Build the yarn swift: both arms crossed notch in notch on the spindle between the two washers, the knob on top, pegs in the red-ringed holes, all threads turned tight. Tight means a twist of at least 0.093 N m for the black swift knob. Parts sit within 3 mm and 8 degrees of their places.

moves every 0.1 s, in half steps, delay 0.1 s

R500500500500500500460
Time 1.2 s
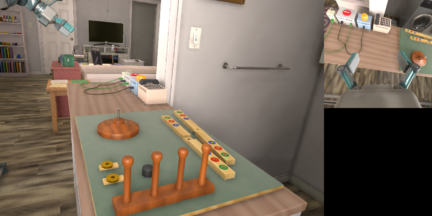C518 R395506520572561533553482417096e347479479

R504504492500502500460
R511508480500502500460
R524520455502506502460
R539530427502508502460
R553542400504512502471
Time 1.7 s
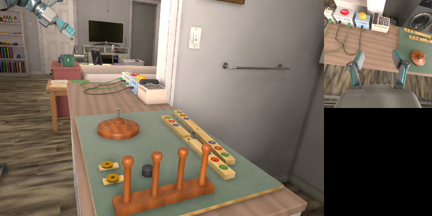C518 R397507516572561532552482416066e348480477

R562548382504514502500
R566552374504516502500
R567552370504516502500
R567552370504516502500
R567552370504516502500
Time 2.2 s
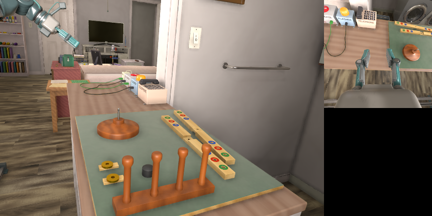C518 R410517493574561527544485411044e356488459

R567554370504516502500
R567554370504516502500
R567554370504516502500
R567554370504516502500
R567554370504518502500
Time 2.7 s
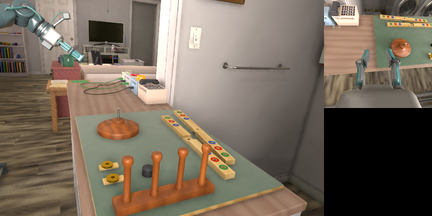C518 R423528467576562520534489407044e365497438

R567552370504518500500
R567552370504518500500
R567552370504516500500
R567552370504516500500
R567554368504516500500
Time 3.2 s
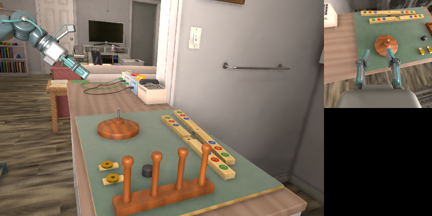C518 R437538442577562514524492403044e374506419

R567554368504516500500
R567554368504516500500
R567552370504516500500
R567552370504516500500
R567552370504516500500
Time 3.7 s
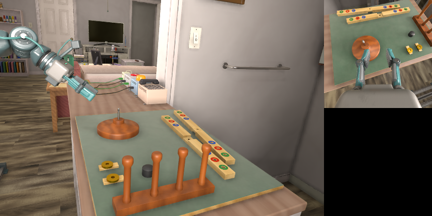C518 R450549416579561508513495401044e383515400

R567554370504518500500
R567554370504518500500
R566556372504516500500
R562564378504516500500
R558572388504514500500
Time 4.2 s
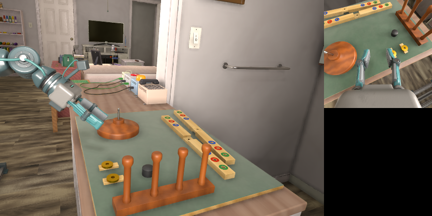C518 R464560390579561501502498400044e394524383

R545572412502512500500
R530564443
R515544469
hold
R500510496
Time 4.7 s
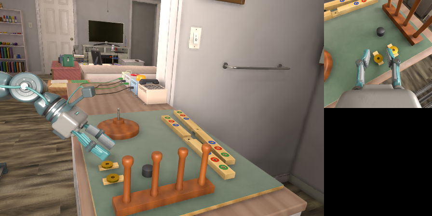C518 R471572376579561497496500400044e402534372

hold
hold
hold
R500514502
R498528504
R498540504
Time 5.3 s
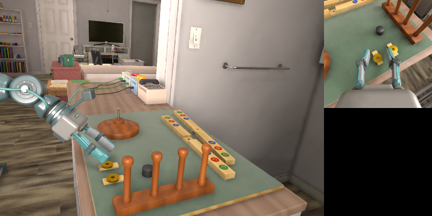C518 R471573376579561497496500400044e402535372

R498542504
R498532502
hold
hold
R500502500502500500460
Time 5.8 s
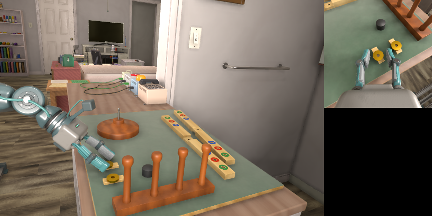C518 R470580376579561497496500400044e402541372

R500500500502500500460
R500500500500500500460
hold
R500500500500500500464
hold
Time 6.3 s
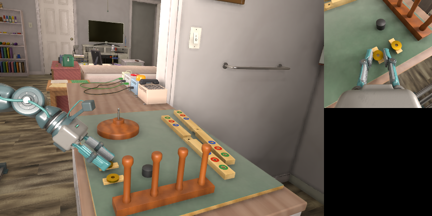C518 R470580376579561497496500400029e402541372

hold
hold
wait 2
R500488500
R500472504
R499446520
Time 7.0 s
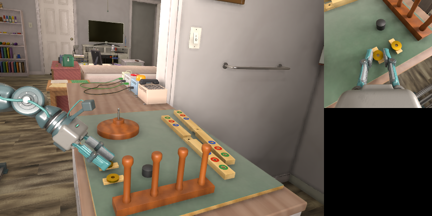C518 R471579376579561497496500400028e402541372

R497426542
R495420574
R494426600500498498500
R492440620
R491450630500496500500
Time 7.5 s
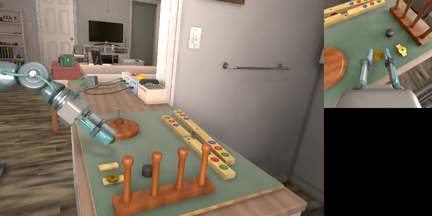C518 R470566388579561497496500400028e401531380

R491458636500496500500
R491462638
R491466638500496500500
R491468638
R491476632
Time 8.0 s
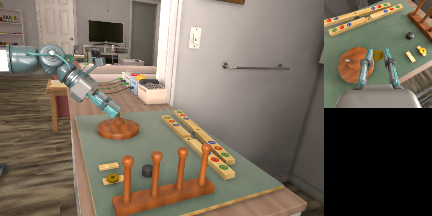C518 R468558415579561499498500400028e401524401

R490486622500496500500
R493502592
R494512562
R497514532
hold
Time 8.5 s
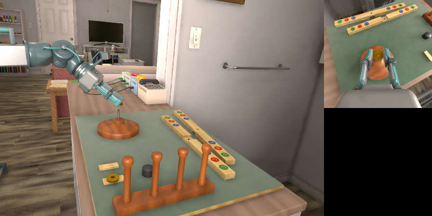C518 R466556435579561500500500400028e401522419

hold
hold
hold
R500510498
R500520498
R500526498
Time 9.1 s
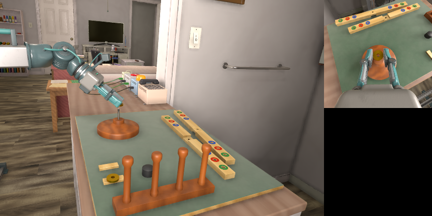C518 R466558436579561500500500400028e401523421

R500528500
R498530500
R498530500
hold
R500512500
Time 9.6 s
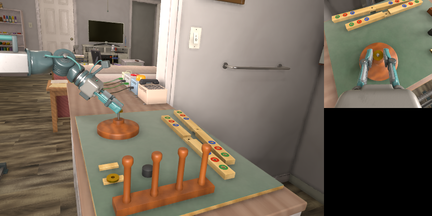C518 R466563436579561500500500400028e401528421

hold
hold
hold
hold
R500510500
R500520500
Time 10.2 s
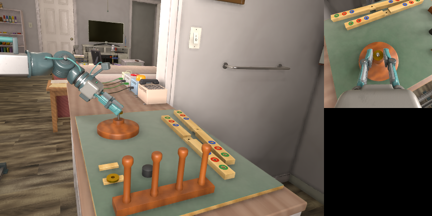C518 R466564436579561500500500400028e401529421

R500530500
R500532500
R500524500
R500514500500500500512
hold
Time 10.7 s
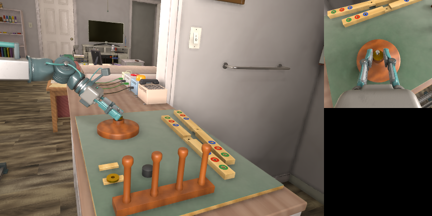C518 R466569436579561500500500400028e401533421

hold
hold
hold
hold
R500486500
R500468500
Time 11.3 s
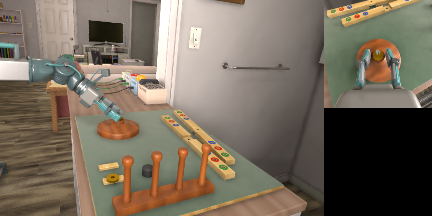C518 R466570436579561500500500400040e401533421

R500442500
R500424496
R503422474500502500500
R506434446500504498500
R511458408500508498500
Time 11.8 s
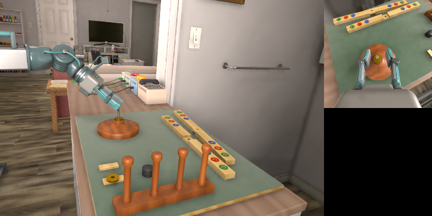C518 R466558434579561500500500400040e401525420

R516476377500510498496
R519494355500512498500
R521504347500512498500
R521510345500512496500
R519510345500512496500
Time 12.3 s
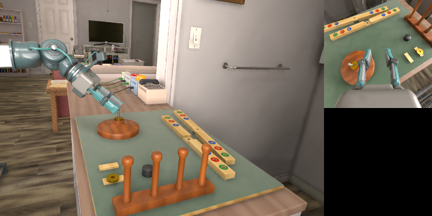C518 R470554409580560495493500400036e402521403

R519512347500512496500
R519510345500512498500
R519512345500512498500
R519512345500512498500
R519514347498512498500
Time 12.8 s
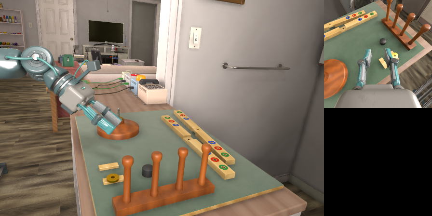C518 R474557378580559489486501401036e404523380

R521516349498512498500
R525522355498512498500
R527530367498510498500
R527534401498508498500
R524534435500506498500
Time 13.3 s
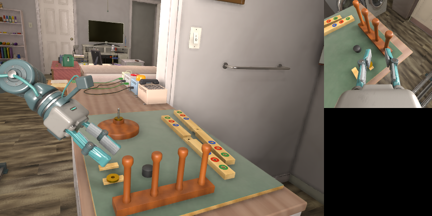C518 R478561350580557483479500402036e407527359

R515526467
hold
hold
hold
hold
R508504498
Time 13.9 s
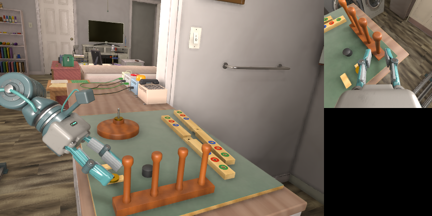C518 R481565344580557481477500403036e410531353

R518510495
R532516493
R544520490
R544516490
R538512491
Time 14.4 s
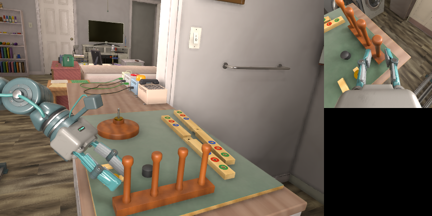C518 R486567343580557481477500403036e414533353

hold
R512502498
hold
R502500500500500500464
hold
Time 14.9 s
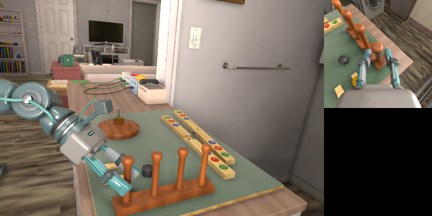C518 R489568342580557481477500403036e419534352

hold
hold
hold
hold
hold
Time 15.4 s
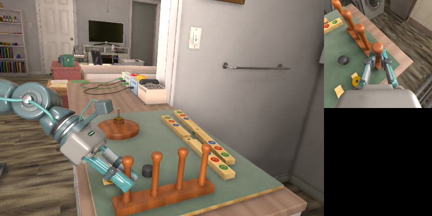C518 R490568342580557481477500403012e419534352

hold
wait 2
R500486500
R500472502
R500454506
R503444518
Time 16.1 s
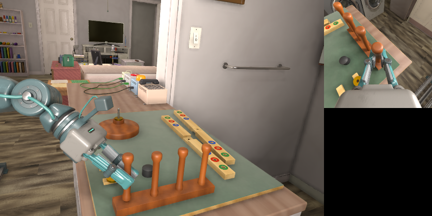C518 R490566342580557481477500403012e419533352

R512444550
R519452585
R528468617
R531482635
R533492643
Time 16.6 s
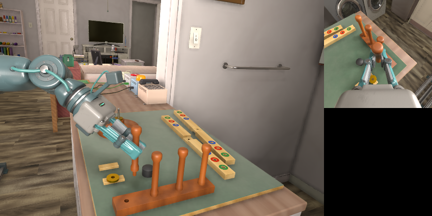C518 R493557355580557481476500403012e422525361

R533498647500498500500
R533500649
R533502649
R533502647
R533502647
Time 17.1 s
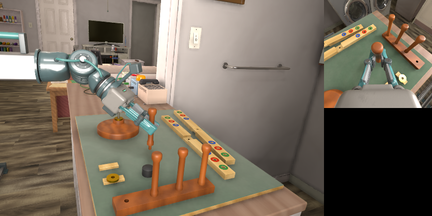C518 R499556384580557481477500403012e429524385

R533502647
R533502649500498500500
R533502647
R533502647
R531502647
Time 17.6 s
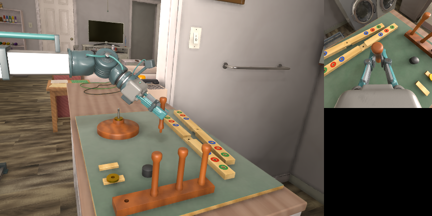C518 R506557413580557481477500403012e437524410

R533502647
R533504649
R533506647500498500500
R531512641
R529518629
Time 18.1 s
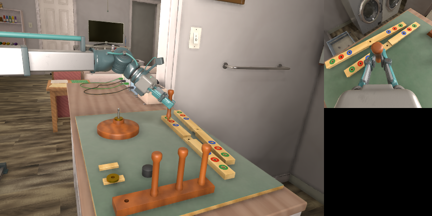C518 R512557442580557482478500402012e445525437

R521526597
R514528566
R507522534
hold
R500504504
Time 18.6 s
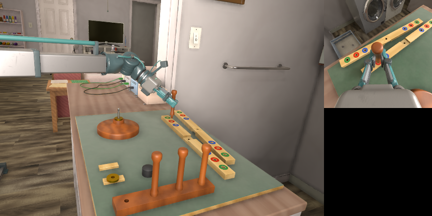C518 R516562458580557482478500402012e450529454

hold
hold
R500508500
R500518500
R500524500
R500528500
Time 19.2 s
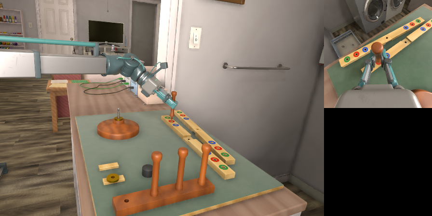C518 R516564459580557482478500402012e450530454

R500528500
R502530500
R504534500
R506536500
R508534500
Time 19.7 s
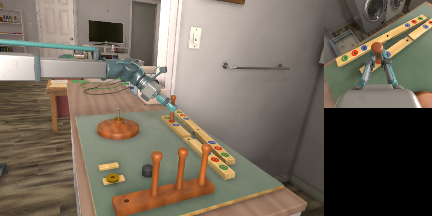C518 R516567459581556482479500402012e450534454

R506528500
R506516500
R504508500
R502502500
R500496500
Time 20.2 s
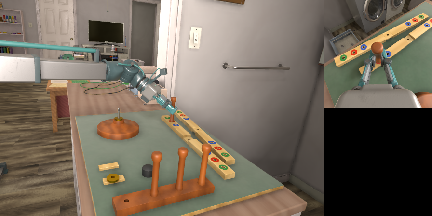C518 R516569459580557482479500402012e450535454

R500494500
hold
hold
hold
hold
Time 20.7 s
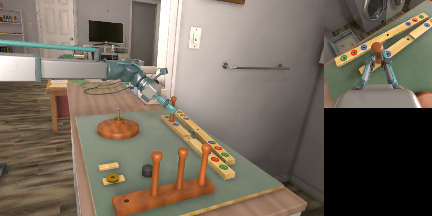C518 R516568459580557482478500402012e450534454

R498500500
R498502500500500500521
hold
R500502500
hold
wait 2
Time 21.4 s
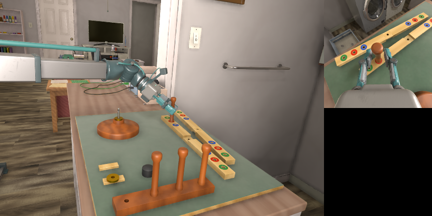C518 R516568459580557482478500402033e450535454

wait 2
R488494502
R474488505
R454480510
R440474506
R437472482
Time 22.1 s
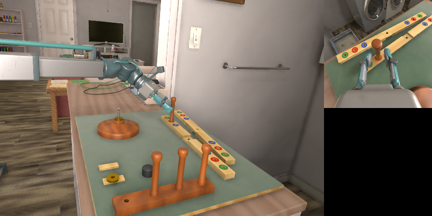C518 R512567459580557482478500402033e447533454

R442474448
R453480408
R464486381500500498503
R473490365
R479492359
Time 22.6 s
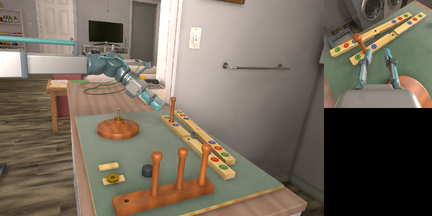C518 R502562446580557482479500402034e436529444

R483494355
R485496352
R485496354
R485496354500498500500
R485496354
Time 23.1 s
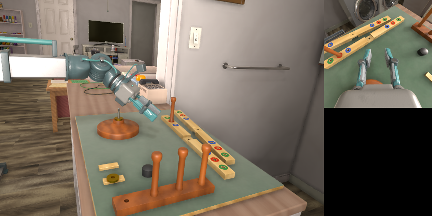C518 R498561417581556483479500402036e431528418

R485496354
R485496354
R485494354
R483494355
R483496353
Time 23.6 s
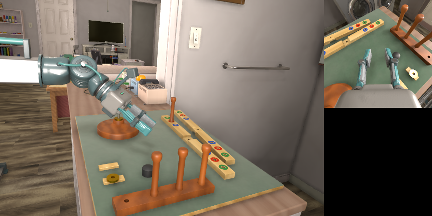C518 R495560388581557484480500402036e426528392

R485498354498500498500
R487500354
R493508362
R498516374
R505526406
